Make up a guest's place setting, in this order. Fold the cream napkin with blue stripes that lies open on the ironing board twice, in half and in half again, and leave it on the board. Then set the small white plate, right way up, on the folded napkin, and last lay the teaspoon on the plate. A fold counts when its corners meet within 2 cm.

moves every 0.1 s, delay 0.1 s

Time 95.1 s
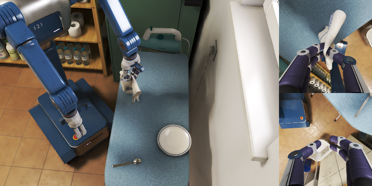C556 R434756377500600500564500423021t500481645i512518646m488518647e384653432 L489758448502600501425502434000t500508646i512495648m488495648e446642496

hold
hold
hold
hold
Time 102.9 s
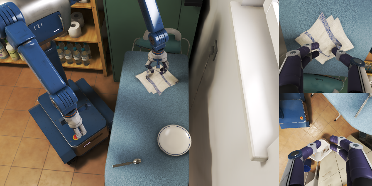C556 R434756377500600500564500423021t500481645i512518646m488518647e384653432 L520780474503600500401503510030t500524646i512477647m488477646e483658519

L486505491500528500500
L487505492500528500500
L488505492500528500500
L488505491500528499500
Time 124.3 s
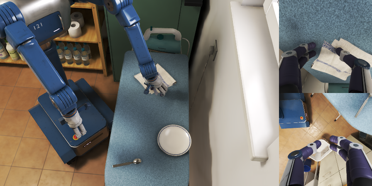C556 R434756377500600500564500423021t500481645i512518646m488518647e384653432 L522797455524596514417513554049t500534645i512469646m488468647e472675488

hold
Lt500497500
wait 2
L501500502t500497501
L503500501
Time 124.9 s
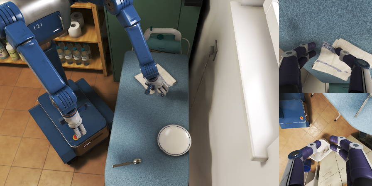C556 R434756377500600500564500423021t500481645i512518646m488518647e384653432 L523796455524596514417513554047t500533645i512469646m488468647e473675488

L503501501
L502501502
L502501502
hold
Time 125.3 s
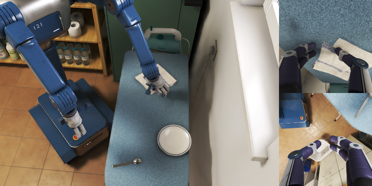C556 R434756377500600500564500423021t500481645i512518646m488518647e384653432 L524796454524596514417513554047t500532646i512469646m488468647e473676488

L500498503t500499499
L500494502
L501490500t500501499
L502488498t500502500
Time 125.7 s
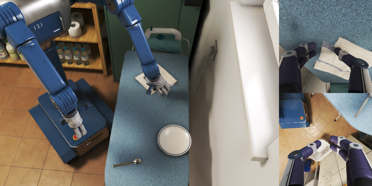C556 R434756377500600500564500423021t500481645i512518646m488518647e384653432 L524795454524596514417513554046t500531645i512469646m488468647e473675488

L506490494
L509494490
L510500490
L509503492
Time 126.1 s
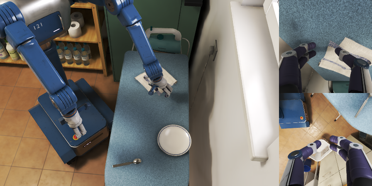C556 R434756377500600500564500423021t500481645i512518646m488518647e384653432 L528792449524596514417513554047t500533645i512469646m488468647e473677487

L504503497
hold
L498498503
hold
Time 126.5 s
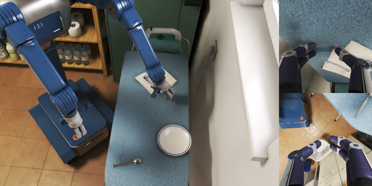C556 R434756377500600500564500423021t500481645i512518646m488518647e384653432 L530793448524596514417513554047t500533645i512469646m488468647e473679487

hold
hold
L500499502
L499499501
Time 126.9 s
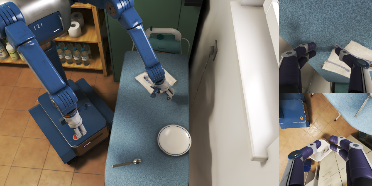C556 R434756377500600500564500423021t500481645i512518646m488518647e384653432 L530793448524596514417513554047t500533645i512469646m488468647e473679487

L499499502
hold
hold
hold
L501503501
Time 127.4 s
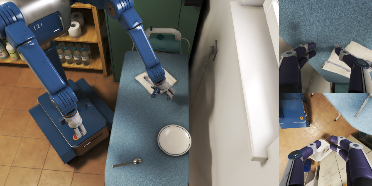C556 R434756377500600500564500423021t500481645i512518646m488518647e384653432 L530794447524596514417513554047t500533645i512469646m488468647e473680487

L503507501
L503507502
L501506502
hold
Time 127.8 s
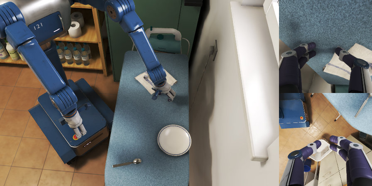C556 R434756377500600500564500423021t500481645i512518646m488518647e384653432 L531796447524596514417513554047t500533645i512469646m488468647e474683486

L497501503
L497501503
L495501502
L493501502
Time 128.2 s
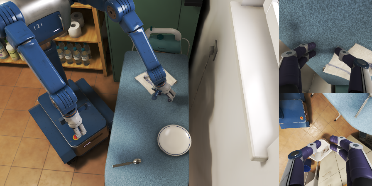C556 R434756377500600500564500423021t500481645i512518646m488518647e384653432 L531797447524596514417513554046t500531645i512469646m488468647e474684486

L490501503t500503501
L489501503
L489500503t500505501
L490501503t500506501
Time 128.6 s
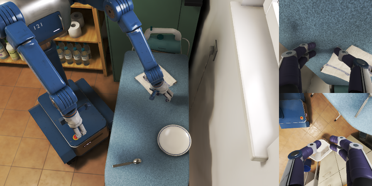C556 R434756377500600500564500423021t500481645i512518646m488518647e384653432 L527797447524596514417513554045t500530645i512469646m488468647e472681485

L492501503
Lt500506501
hold
Lt500506501
hold
Lt500506501
L496501504t500507501
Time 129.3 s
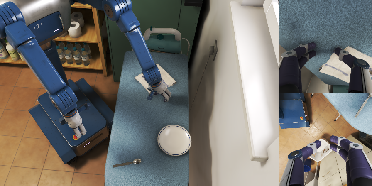C556 R434756377500600500564500423021t500481645i512518646m488518647e384653432 L526797447524596514417513554046t500532645i512469646m488468647e472681485

L494501504
L492501504
L491501504t500506502
L490501504
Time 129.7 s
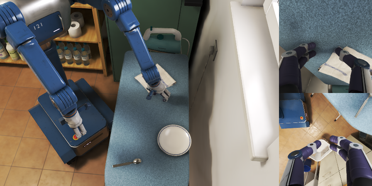C556 R434756377500600500564500423021t500481645i512518646m488518647e384653432 L524797447524596514417513554048t500533645i512469646m488468647e471679484

L489502505
L490502504t500505501
L491502504
hold
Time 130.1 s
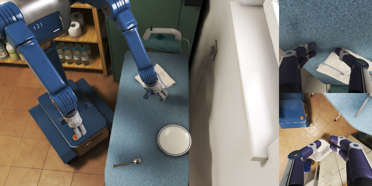C556 R434756377500600500564500423021t500481645i512518646m488518647e384653432 L520796448524596514417513554047t500533646i512469646m488468647e469677484

hold
L498499503
L498495503t500506500
L498492502t500504500
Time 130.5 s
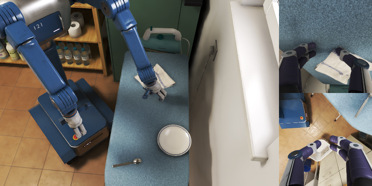C556 R434756377500600500564500423021t500481645i512518646m488518647e384653432 L520796448524596514417513554051t500536647i512469646m488468647e469677484

L499490502499500500500t500498499
L501485501498502502500t500495499
L504480500497503505500
L508477500496505509500
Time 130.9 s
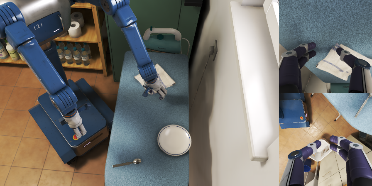C556 R434756377500600500564500423021t500481645i512518646m488518647e384653432 L520790447521597511418511555049t500534645i512469646m488468647e469672487

L510474499495506511500
L510476499495507511500
L508480499495506510500
L506486500496505508500
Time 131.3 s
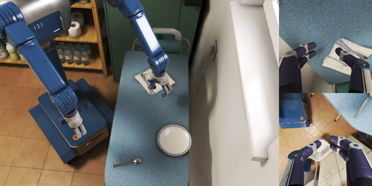C556 R434756377500600500564500423021t500481645i512518646m488518647e384653432 L524781446507600503422504562048t500533645i512469646m488468647e474669492

L503490500498503505500
hold
hold
L499499503500500500500
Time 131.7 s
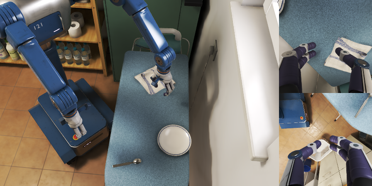C556 R434756377500600500564500423021t500481645i512518646m488518647e384653432 L525778445500600500424500565048t500533645i512469646m488468647e476670495

hold
hold
L498505505499500499500
L497511506499500498500
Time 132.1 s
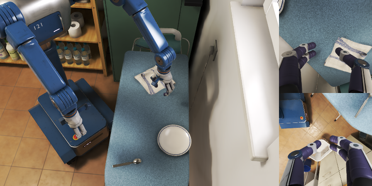C556 R434756377500600500564500423021t500481645i512518646m488518647e384653432 L525779445500600499424501565048t500533645i512469646m488468647e476670495

L496518507498499497500
L495523508497499496500
L495526509497500496500
L496524508497500496500
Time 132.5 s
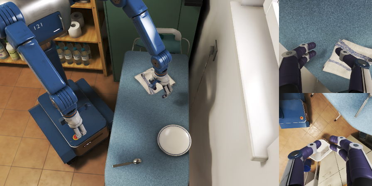C556 R434756377500600500564500423021t500481645i512518646m488518647e384653432 L524789447505600496424507565048t500533645i512469646m488468647e477672495

L497520507498500497500
L498514505499500498500
L499509503
L499506502
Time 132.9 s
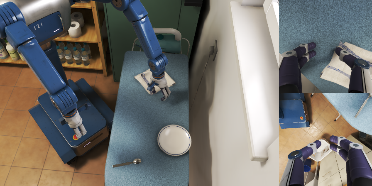C556 R434756377500600500564500423021t500481645i512518646m488518647e384653432 L523796448508600494424510565048t500533645i512469646m488468647e478675494

L499502502
hold
L497501502
L495501502
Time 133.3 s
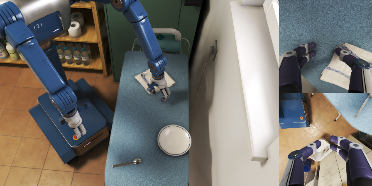C556 R434756377500600500564500423021t500481645i512518646m488518647e384653432 L523797448508600494424510565048t500533645i512469646m488468647e479676494

L492500501t500500501
L491500501
L491500501t500503501
L492500501
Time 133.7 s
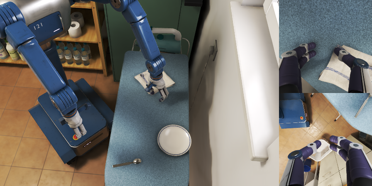C556 R434756377500600500564500423021t500481645i512518646m488518647e384653432 L520797448508599494425510565045t500530645i512469646m488468647e477675493

Lt500504501
L497500502t500505501
L498497502
L498494503t500505501
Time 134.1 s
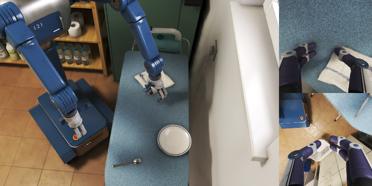C556 R434756377500600500564500423021t500481645i512518646m488518647e384653432 L519797447508599494424510565047t500532646i512469646m488468647e476674493

L499492503t500504501
L499491502t500499500
L500487499500500500500
L500483497501500501500
